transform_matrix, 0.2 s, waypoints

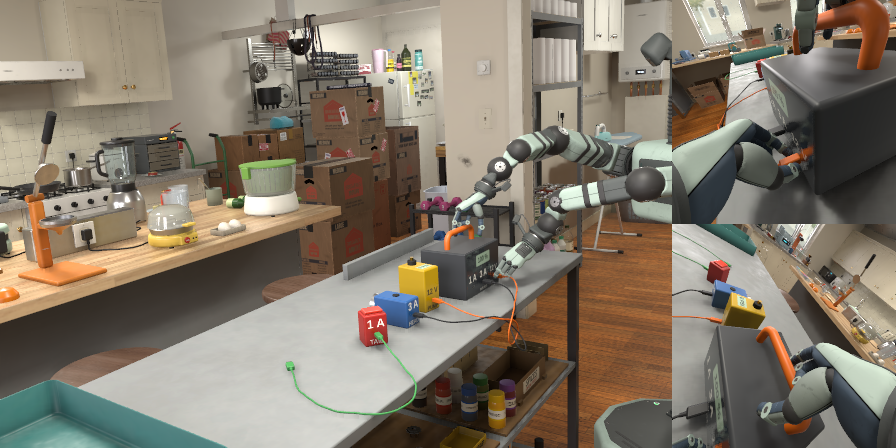R 709 -77 160, 9 18 -98, 94 -33 3, 35, tips 12 9 104, 12 76 105, 5 37 58, -9 34 56. L 638 -43 35, 34 -51 -79, -81 -58 2, 3, tips 12 -29 104, 13 -52 105, 5 -38 53, -8 -36 46. Base. Camera 1583 1511 573, -29 -94 -20, -95 31 -7
right matrix: 0.318 0.943 0.094 0.709 0.926 -0.331 0.182 -0.077 0.203 0.029 -0.979 0.160; gripper: 0.035; thumb: 0.012 0.009 0.104; index: 0.012 0.076 0.105; middle: 0.005 0.037 0.058; ring: -0.009 0.034 0.056
left matrix: 0.471 -0.814 0.341 0.638 -0.634 -0.581 -0.511 -0.043 0.614 0.025 -0.789 0.035; gripper: 0.003; thumb: 0.012 -0.029 0.104; index: 0.013 -0.052 0.105; middle: 0.005 -0.038 0.053; ring: -0.008 -0.036 0.046
base: 0.000 0.000 0.000

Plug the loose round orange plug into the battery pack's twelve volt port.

right matrix: 0.318 0.946 0.058 0.707 0.926 -0.324 0.192 -0.075 0.201 -0.008 -0.980 0.149; gripper: 0.031; thumb: 0.013 0.012 0.104; index: 0.013 0.069 0.105; middle: 0.005 0.037 0.062
left matrix: 0.472 -0.813 0.339 0.639 -0.634 -0.581 -0.511 -0.039 0.613 0.026 -0.790 0.036; gripper: 0.015; thumb: 0.012 -0.018 0.104; index: 0.012 -0.060 0.105; middle: 0.005 -0.037 0.055; ring: -0.008 -0.035 0.050
